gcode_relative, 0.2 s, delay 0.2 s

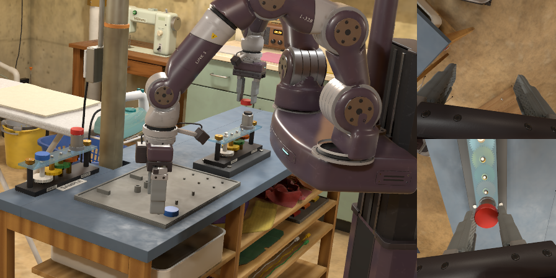R 108 -620 203, 0 1 -100, 85 -53 0, 37. L 444 193 180, 0 0 -100, 0 100 0, 94. Base. Camera 551 1513 712, -15 -95 -29, -99 13 8

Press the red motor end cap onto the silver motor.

T1 G91 G1 X-1.4 Y-1.5 Z-4.4 A0.0 B0.0 C-0.8 S26.9
